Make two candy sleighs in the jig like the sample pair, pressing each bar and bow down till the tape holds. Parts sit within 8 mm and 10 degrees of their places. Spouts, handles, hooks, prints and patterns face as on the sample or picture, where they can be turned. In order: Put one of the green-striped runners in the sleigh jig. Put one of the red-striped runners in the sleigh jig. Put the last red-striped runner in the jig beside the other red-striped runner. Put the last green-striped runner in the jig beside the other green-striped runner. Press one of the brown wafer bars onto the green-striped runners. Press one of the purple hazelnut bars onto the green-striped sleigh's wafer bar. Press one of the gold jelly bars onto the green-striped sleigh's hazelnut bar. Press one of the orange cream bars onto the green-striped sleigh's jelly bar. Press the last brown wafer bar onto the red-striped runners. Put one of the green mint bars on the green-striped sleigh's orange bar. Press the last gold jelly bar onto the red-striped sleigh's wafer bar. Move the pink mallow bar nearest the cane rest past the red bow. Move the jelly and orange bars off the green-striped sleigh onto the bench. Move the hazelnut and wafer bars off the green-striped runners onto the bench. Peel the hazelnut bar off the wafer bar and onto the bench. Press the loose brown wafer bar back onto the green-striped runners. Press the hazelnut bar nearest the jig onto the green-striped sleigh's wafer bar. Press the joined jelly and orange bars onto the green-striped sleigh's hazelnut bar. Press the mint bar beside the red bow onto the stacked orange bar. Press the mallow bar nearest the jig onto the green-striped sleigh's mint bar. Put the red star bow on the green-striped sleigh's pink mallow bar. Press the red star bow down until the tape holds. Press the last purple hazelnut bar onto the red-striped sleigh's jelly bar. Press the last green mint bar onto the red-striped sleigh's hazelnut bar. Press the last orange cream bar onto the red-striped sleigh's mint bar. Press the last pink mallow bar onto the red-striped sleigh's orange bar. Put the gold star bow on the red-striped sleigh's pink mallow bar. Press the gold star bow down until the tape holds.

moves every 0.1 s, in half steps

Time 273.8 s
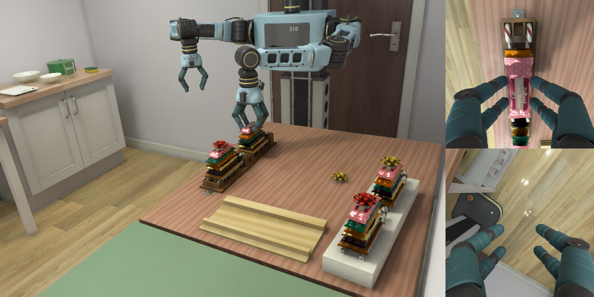C524 R466590615500600500401500489044t519470631i519531632m481529631r481471631e451543690 L516607537500600500583500445030t518522630i519476631m481477631r481523631e589557562

L504512502
hold
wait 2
Lt500496499i500507498m500507498r500493498
L503504500t500500501i500499500m500499500r500499500
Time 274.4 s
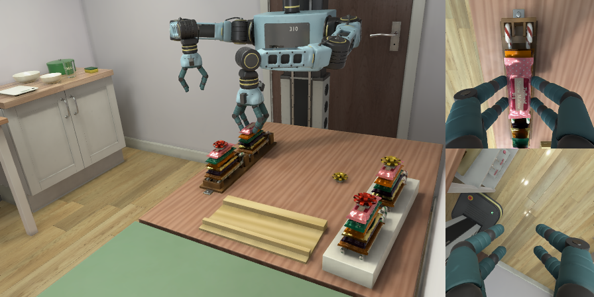C524 R466590615500600500401500489044t519470631i519531632m481529631r481471631e451543690 L516607537500600500583500445031t518522630i519476631m481476631r481523631e589557562

Lt500502500i500498500m500498500r500502500
Lt500504500i500496500m500496500r500504500
Lt500504499i500496500m500496500r500505500
hold
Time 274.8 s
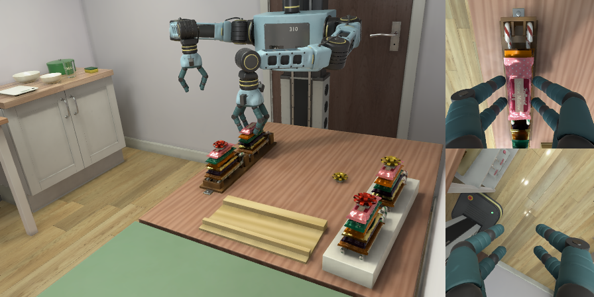C524 R466590615501600500401501489044t519470631i519531632m481529631r481471631e451543690 L516608537500600500583500445037t518526631i519472631m481473631r481526631e589558562

Lt500503500i500499500
hold
Lt500502501m500499500r500501500
L503496500
L504492502
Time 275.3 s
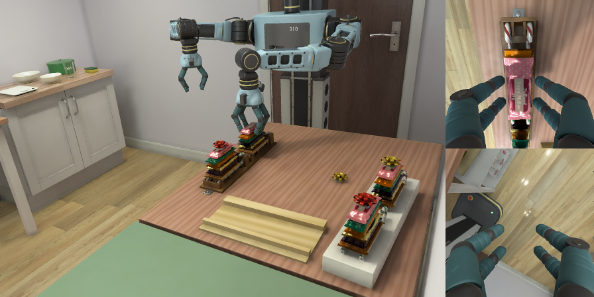C524 R466590615500600500401500489044t519470631i519531632m481529631r481471631e451543690 L516607537500600500583500445042t518529631i519471631m481471631r481529631e589557562

L504488502i500499500
L504476502
L503460500
L503448500
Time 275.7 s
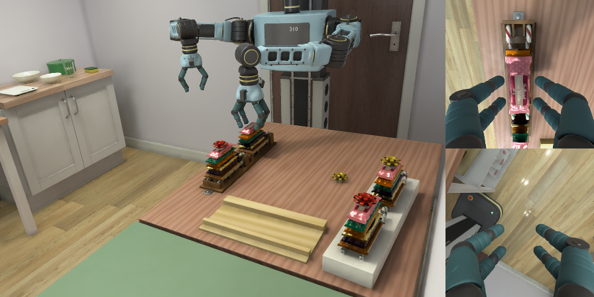C524 R466590615500600500401500489044t519470631i519531632m481529631r481471631e451543690 L516603537500600500583500445043t518529631i519470631m481471631r481529631e589556562

L501442502
L502452503
L504470502
hold
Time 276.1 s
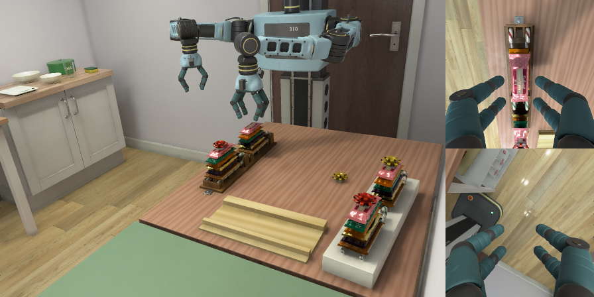C524 R466590615500600500401500489044t519470631i519531632m481529631r481471631e451543690 L516596537500600500583500445043t518529631i519470631m481471631r481529631e588552562

hold
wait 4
L506500501
hold
hold
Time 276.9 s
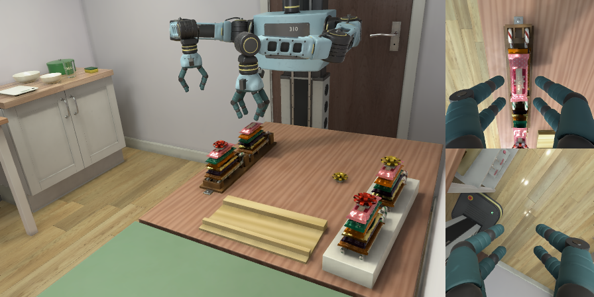C524 R466590615500600500401500489044t519470631i519531632m481529631r481471631e451543690 L517596537500600500583500445043t518529631i519470631m481471631r481529631e589552562

hold
hold
B499501495
B497506482
B494512464
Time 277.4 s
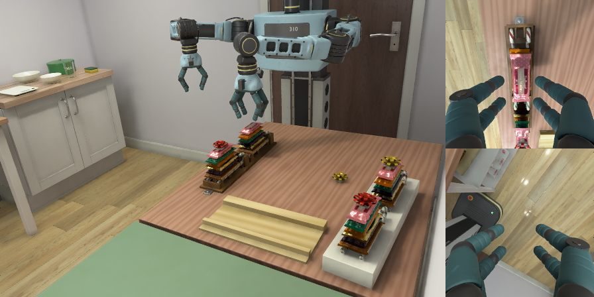C524 R466590617501600500400501491044t519470631i519531632m481529631r481471631e452543692 L515596538500600500582500443043t518529631i519470631m481471631r481529631e588552562

B492517448
B491520440
B491521439
B492518445
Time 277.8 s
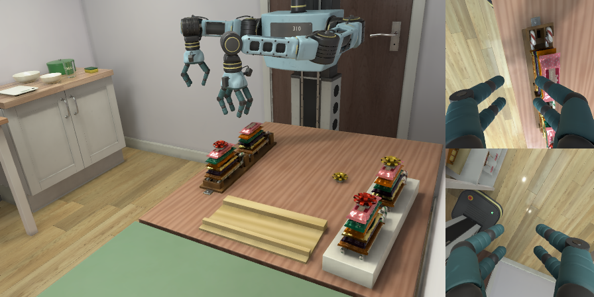C524 R468590635500600500400500508044t519470631i519531632m481529631r481471631e466543711 L503596549500600500572500430043t518529631i519470631m481471631r481529631e579552560

B493514457
B496508476
hold
hold
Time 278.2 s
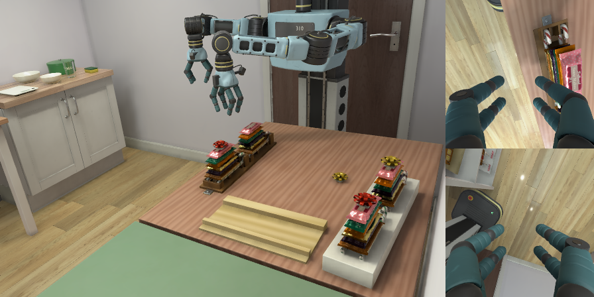C524 R470590644500600500401500516044t519470631i519531632m481529631r481471631e475543720 L498596555500600500566500425043t518529631i519470631m481471631r481529631e573552560

hold
hold
hold
hold
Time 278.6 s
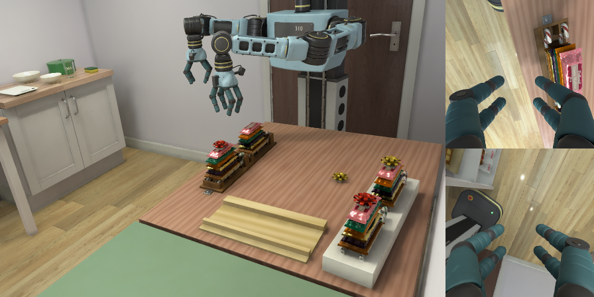C524 R469590644500600500401501516044t519470631i519531632m481529631r481471631e475543720 L498596555500600500566500425043t518529631i519470631m481471631r481529631e574552560

hold
hold
L527500479500510500500t500504500i500496500m500496500r500505500
L555502456500522500500
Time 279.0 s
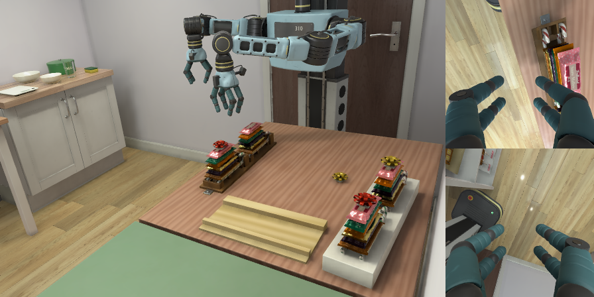C524 R469590644501600500401501516044t519470631i519531632m481529631r481471631e475543720 L498596554500600500565500424044t518530631i519470631m481470631r481529631e574552560

L590504426500540500500r500504500
L610504407500554500500
L622504396500566500500
L625504393500572500500
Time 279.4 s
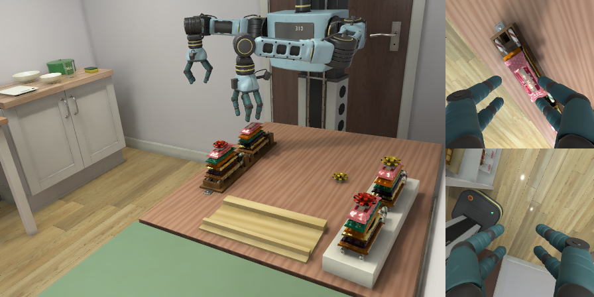C524 R470590644500600500401501516044t519470631i519531632m481529631r481471631e475543720 L517597538499600500537500407050t518533631i519467631m481467631r481533631e590554549

L628506394500578500500
L627506392499582498500
L625506393499584498500
L624506395499584498500
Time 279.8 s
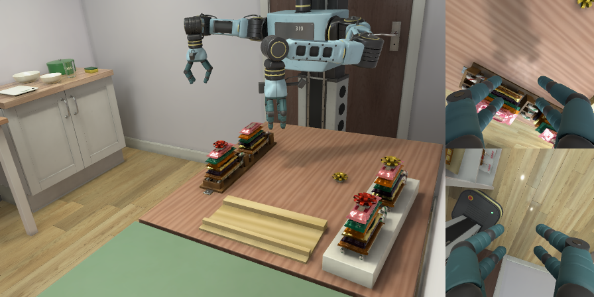C524 R470590644500600500401501516044t519470631i519531632m481529631r481471631e475543720 L537598519499600500491500400050t518533631i519467631m481467631r481533631e608554544

L625508396499584498500
L625512396499584498500
L623526397499582498500
L617546402499580498500
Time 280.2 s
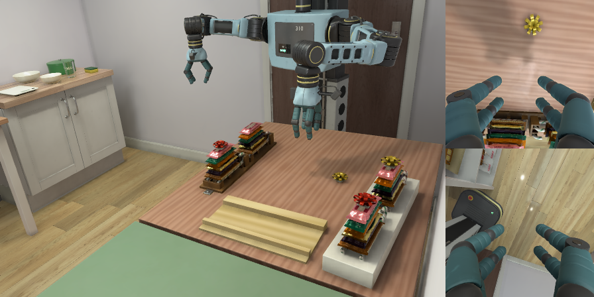C524 R470590644500600500401500516044t519470631i519531632m481529631r481471631e475543720 L557601502500600501446500416050t518533631i519467631m481467631r481533631e621554542

L604576411499574498500
L587600426497568500500
L563604448497554500500
L540592469497540500500
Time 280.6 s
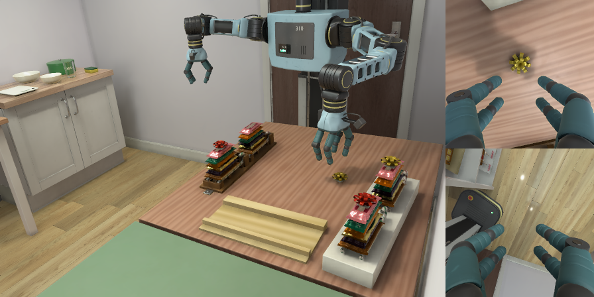C524 R470590644500600500401500516044t519470631i519531632m481529631r481471631e475543720 L571617489500600501419500441050t518533631i519467631m481467631r481533631e625558543

L520560486497524500500
hold
hold
hold
L500498503500500500500
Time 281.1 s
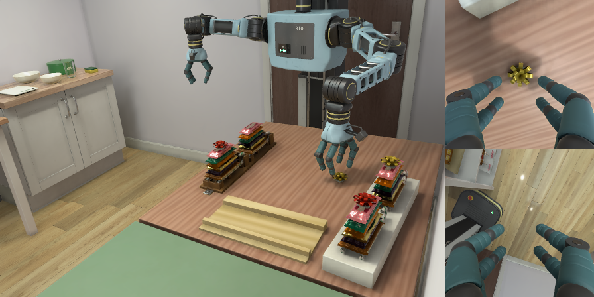C524 R470590644500600500401500516044t519470631i519531632m481529631r481471631e475543720 L572622488500600500415500447050t518533631i519467631m481467631r481533631e625560543

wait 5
L500498503
L498498504
hold
hold
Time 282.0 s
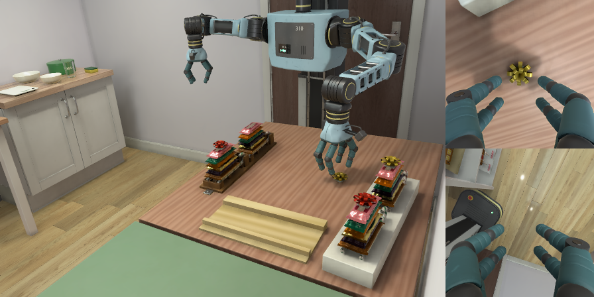C524 R470590644500600500401500516044t519470631i519531632m481529631r481471631e475543720 L572622488500600500415500447050t518533631i519467631m481467631r481533631e625560543

hold
L500500500500482500500
L498504497500462500500
L497506495500448500500
L495508496500446500500
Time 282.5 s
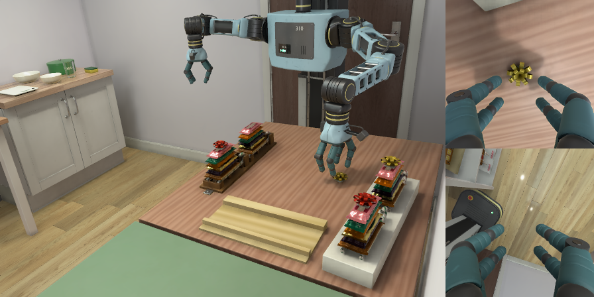C524 R470590644500600500401500516044t519470631i519531632m481529631r481471631e475543720 L571623488500600500425500434050t518533631i519467631m481467631r481533631e624561543

L498514497500460500500
L500524500
L501526502
L501524502
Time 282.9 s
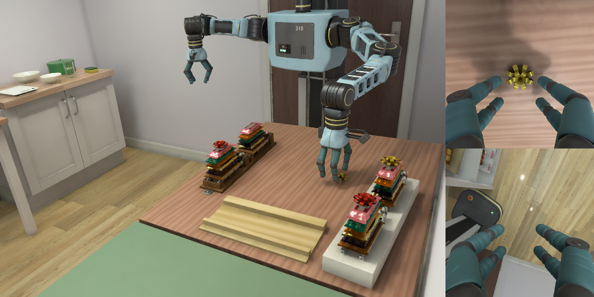C524 R470590644500600500401500516044t519470631i519531632m481529631r481471631e475543720 L571626487500600500437500422050t518533631i519467631m481467631r481533631e622562543

L501514502
hold
hold
hold
Lt500494500i500506500m500506500r500494500
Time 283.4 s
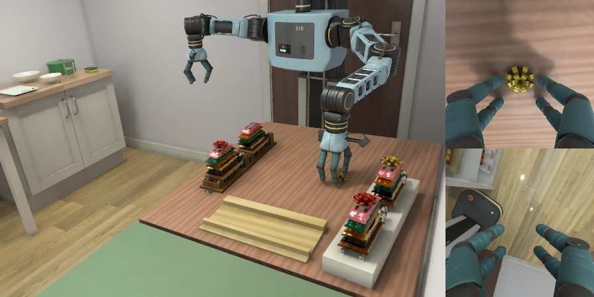C524 R470590644500600500401500516044t519470631i519531632m481529631r481471631e475543720 L571628487500600500437500422050t518533631i519467631m481467631r481533631e622563544

Lt500488500i500512500m500512500r500488500
hold
Lt500497499i500505499m500505499r500495499
Lt500499499i500505499m500502499r500498499
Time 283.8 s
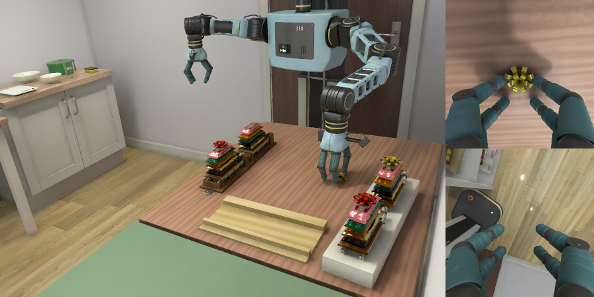C524 R470590644500600500401500516044t519470631i519531632m481529631r481471631e475543720 L571628487500600500437500422037t518525632i519473631m481477631r481523631e622563544

L501492502
L500482503t500494499i500507499m500504499r500496499
L498458504
L491436511500496500500
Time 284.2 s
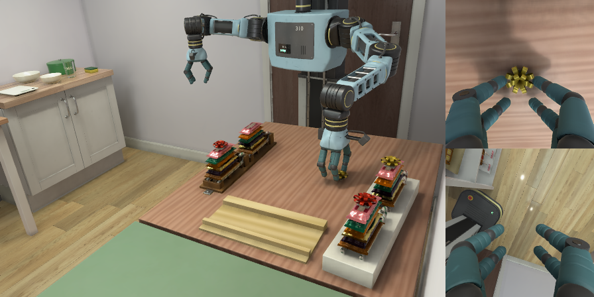C524 R470590644500600500401500516044t519470631i519531632m481529631r481471631e475543720 L571626487500600500437500422035t518525631i519474631m481479630r481521630e622562543

L466418532500490500500
L437416557500484500500
L411424575500480500500
L399436586500476500500
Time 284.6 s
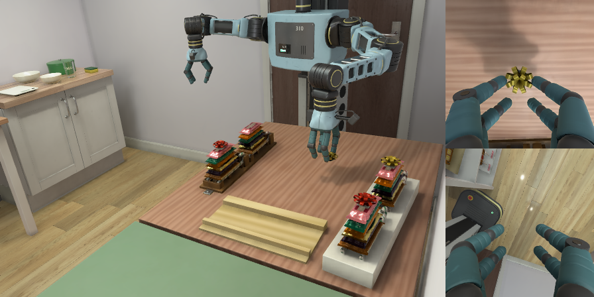C524 R470590644500600500401500516044t519470631i519531632m481529631r481471631e474543720 L563613494500600500444500417034t518524631i519474631m481481630r481520630e622558543

L391446592500474500500
L391454595501470502500
L389458596501470502500
L391460595503470500500e423486508
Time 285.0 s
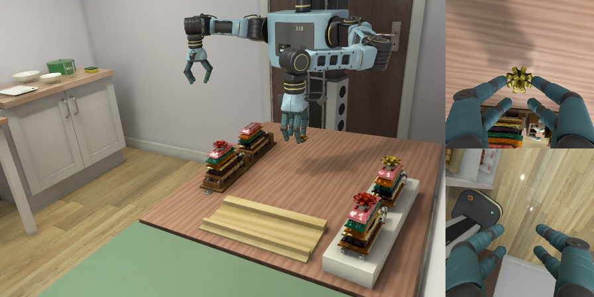C524 R470590644500600500401500516044t519470631i519531632m481529631r481471631e474543720 L544605510500600500458500409033t518524631i519475631m481481630r481520630e613557543

L390460593500470500500e413484513
L391462595500472500500e410480518
L389464596501472502500
L391470595501476502500
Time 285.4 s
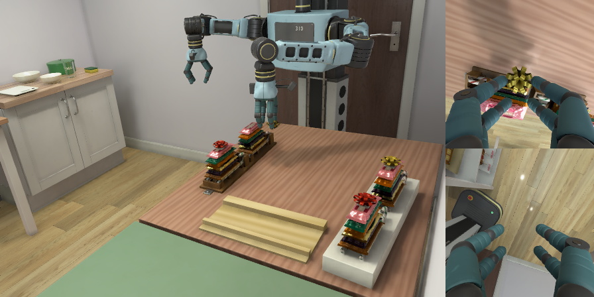C524 R470590644500600500401500516044t519470631i519531632m481529631r481471631e475543720 L526598525500600500473500404032t518523631i519475631m481481630r481520630e599554546

L408482581501480502500
L428494564500486500500
L458500537
L481502518
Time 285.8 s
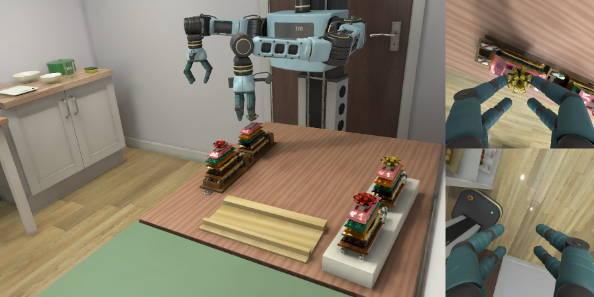C524 R469590644500600500401500516044t519470631i519531632m481529631r481471631e475543720 L513596536501600500482500402032t518523631i519475631m481481630r481520630e587552551

hold
hold
hold
hold
Li500506498m500501500r500499500
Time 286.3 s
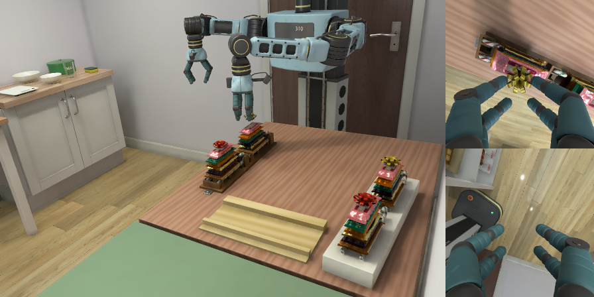C524 R469590644500600500401500516044t519470631i519531632m481529631r481471631e475543720 L511596538500600500483500401031t518523631i519475631m481481630r481520630e586552551

hold
L504500499
L506500498
hold
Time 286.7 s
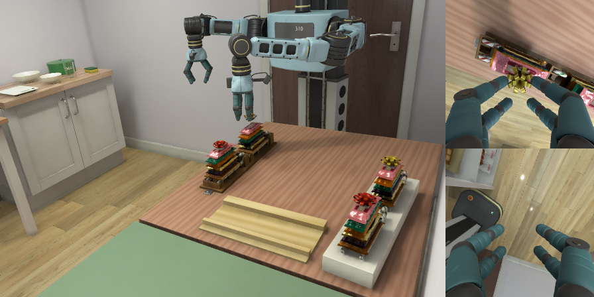C524 R469590644500600500401500516044t519470631i519531632m481529631r481471631e475543720 L511597538500600500483500401030t518523631i519476630m481481630r481519629e586552551

hold
hold
hold
L501510502
L501522502501498502500
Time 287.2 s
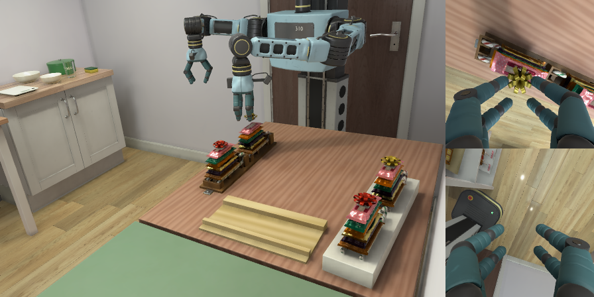C524 R469590644500600500401500516044t519470631i519531632m481529631r481471631e475543720 L512597537500600500483500401030t518523631i519477630m481481630r481519629e586553551

L501528502
L503524500
L503518500
L504512502
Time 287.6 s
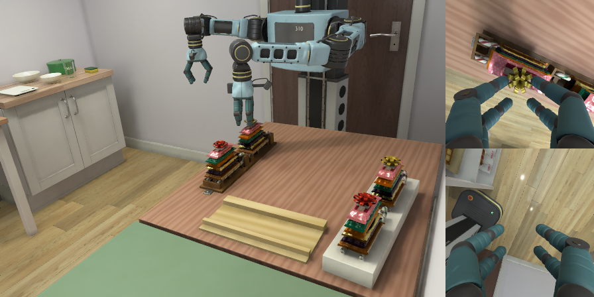C524 R469590644500600500401500516044t519470631i519531632m481529631r481471631e475543720 L511601537500600500484500401030t518523631i519477630m481481630r481519629e587555551

hold
hold
L501500502
hold
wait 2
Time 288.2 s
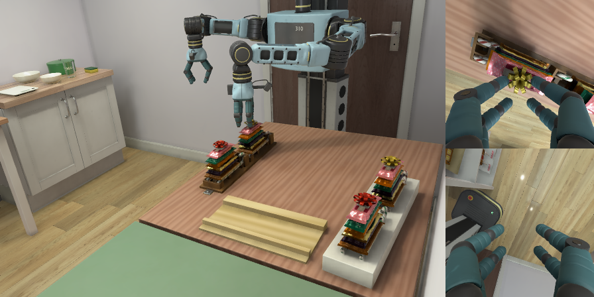C524 R470590644500600500401500516044t519470631i519531632m481529631r481471631e475543720 L511602538500600500484500401030t518523631i519477630m481481630r481519629e587555551

Lt500499500i500502500
L503498500t500501500i500499500
Lt500502500i500498500m500498500r500502500
Lt500504500i500496500m500495500r500505500
Lt500506500i500494500m500491501r500509501
Li500494500m500491501r500509501
Li500497500m500493501
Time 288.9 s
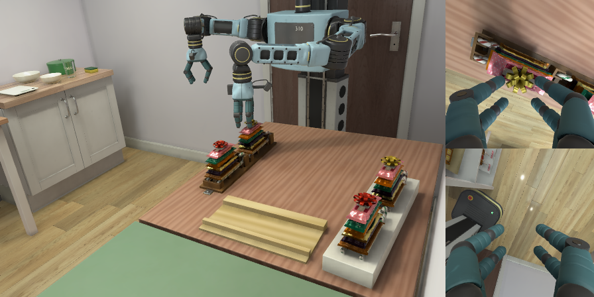C524 R469590644500600500401500516044t519470631i519531632m481529631r481471631e475543720 L511602538500600500484500401041t518529631i519471630m481475630r481525630e587555551

Li500499501r500504501
hold
L503498500m500498500
L503496500r500501500
hold
L503482500
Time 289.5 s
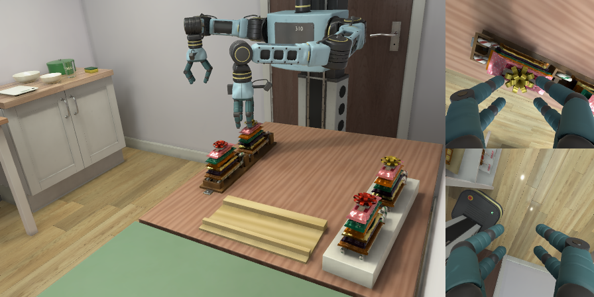C524 R469590644500600500401500516044t519470631i519531632m481529631r481471631e475543720 L511602538500600500484500401043t518530631i519470631m481470631r481530631e587555551

L503462500
L504452512
L508460531
L510478545
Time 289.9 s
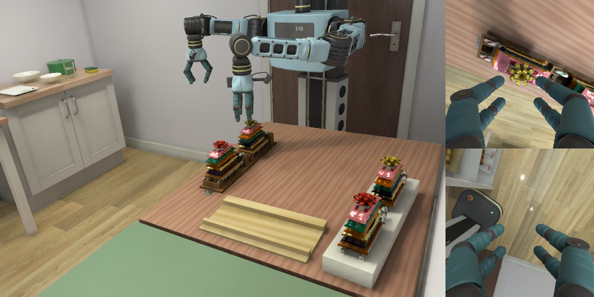C524 R469590644500600500401500516044t519470631i519531632m481529631r481471631e475543720 L512596539500600500484500401043t518530631i519470631m481470631r481530631e587552551

L510494542
L506506530500500500500
L504514517
L503518508
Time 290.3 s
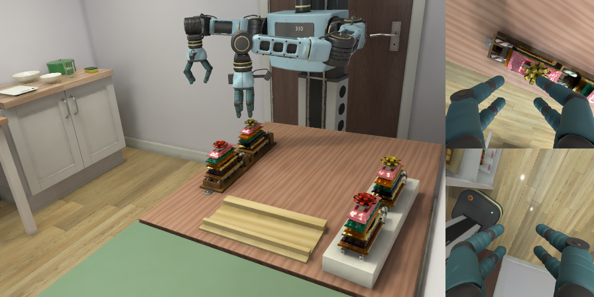C524 R469590644500600500401500516044t519470631i519531632m481529631r481471631e475543720 L513596545500600500484500401043t518530631i519470631m481470631r481530631e588553550

L504518502
L503512500
hold
L503506500
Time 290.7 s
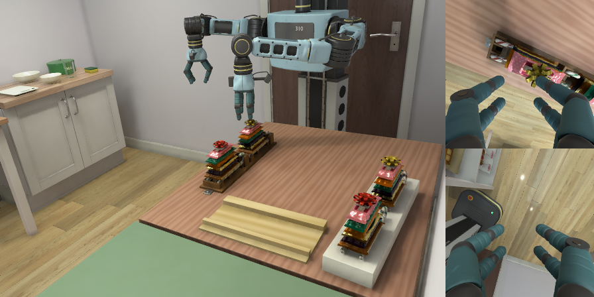C524 R470590644500600500401500516044t519470631i519531632m481529631r481471631e475543720 L513598545500600500484500401043t518530631i519470631m481470631r481530631e589554550

Lt500500501
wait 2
L502494499
L502480499
L502458499
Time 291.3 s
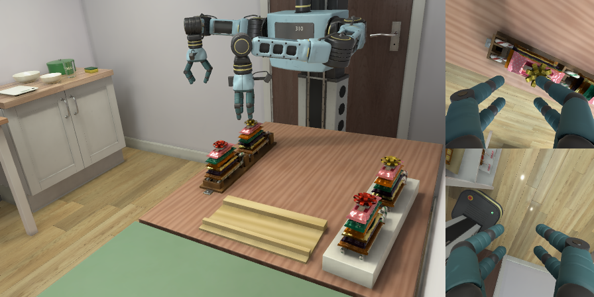C524 R469590644500600500401500516044t519470631i519531632m481529631r481471631e475544720 L513597545500600500484500401044t518530631i519470631m481470631r481530631e588554550

L503442500
L504452502
L504472502
hold
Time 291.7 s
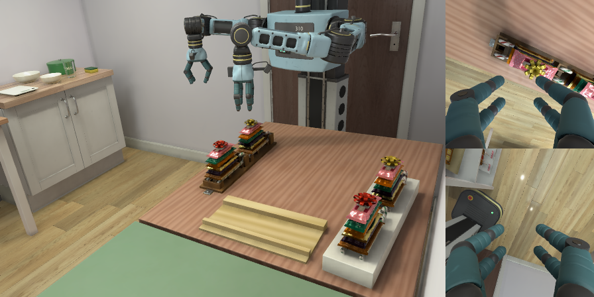C524 R470590644500600500401500516044t519470631i519531632m481529631r481471631e475543720 L513589545500600500484500401044t518530632i519470631m481470631r481530631e588550550

hold
hold
hold
Rt500488500i500511499m500513500r500487500 L525498521t500511500i500488500m500489501r500512500
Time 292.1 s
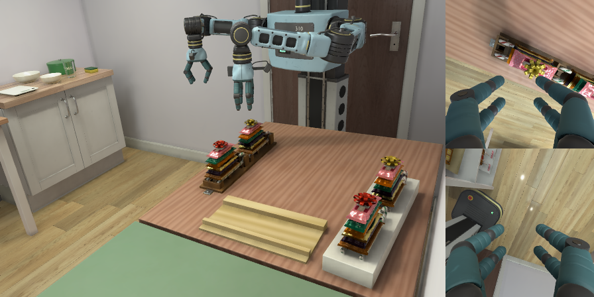C524 R469590644500600500401500516044t519470631i519531632m481529631r481471631e475543720 L513589545500600500484500401044t518530632i519470631m481470631r481530631e588550550

Rt500479500i500520499m500521500r500479500 L551496544t500521500i500479500m500479501r500521500
L580494571m500481500e571500469
Rr500487500 L601492590e584496470
L614494601t500504499
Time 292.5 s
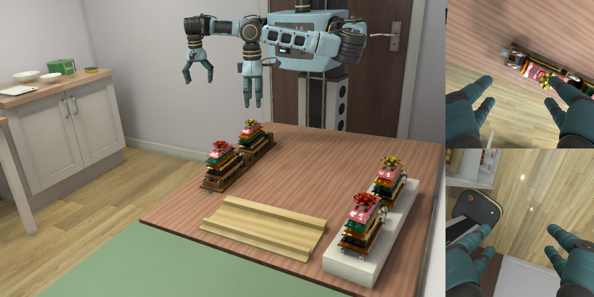C524 R469590644501600500401501516082t519451631i519548631m481548631r481452631e475543720 L523588554499600499484499401082t518550632i519452632m481452631r481548631e598550546

Ri500502500 L616500604
L600508588
L577512570
L547512542
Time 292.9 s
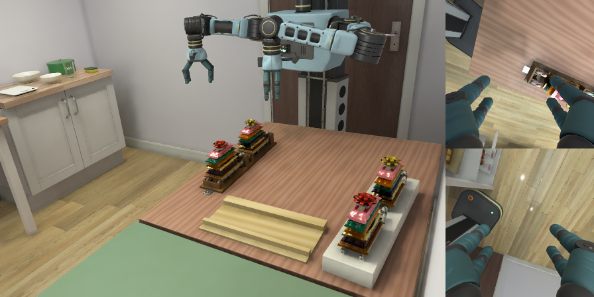C524 R470590644500600500401501516085t519450631i519551631m481550631r481450631e475543720 L540589569498600499484499401085t518551631i519450631m481450631r481550631e610552543

L525508521
L510502507
hold
hold
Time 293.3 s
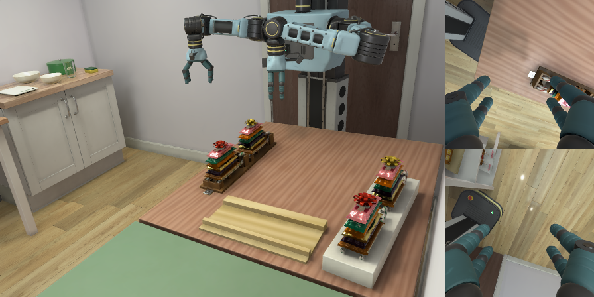C524 R469590644500600500401500516085t519450631i519551631m481550631r481450631e474543720 L543590572499600500484500401085t518551631i519450631m481450631r481550631e612552543

hold
hold
hold
hold
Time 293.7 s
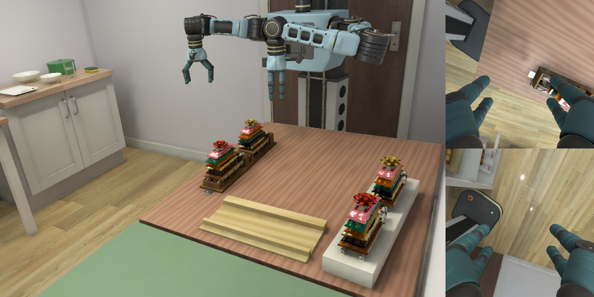C524 R470590644500600500401500516085t519450631i519551631m481550631r481450631e474543720 L543590572500600500484500401085t518551631i519450631m481450631r481550631e612552543

hold
hold
hold
hold
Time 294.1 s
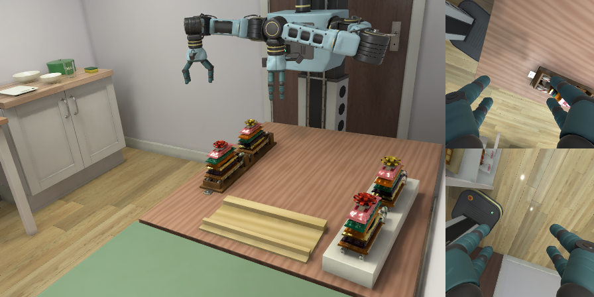C524 R470590644500600500401500516085t519450631i519551631m481550631r481450631e474543720 L543590572500600500484500401085t518551631i519450631m481450631r481550631e612552543

done
